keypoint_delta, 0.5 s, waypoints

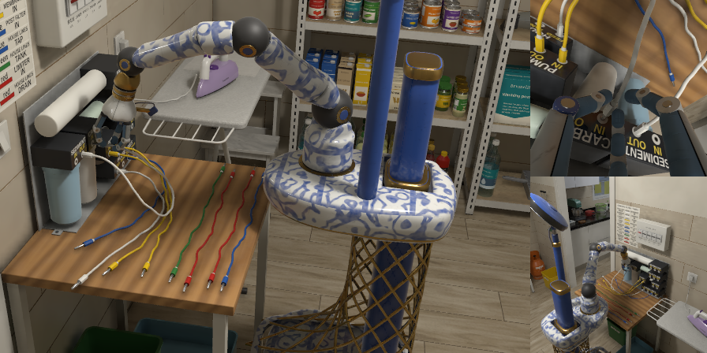R -382 852 1711, -27 96 5, -19 0 -98, 22, tips 0 -18 147, 15 9 147, -19 10 148. Base. Camera 1075, 2 48 88, 100 -4 0

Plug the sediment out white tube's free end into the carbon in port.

R542519493428468499435468524t500507497i492496496m510495495 B500500500
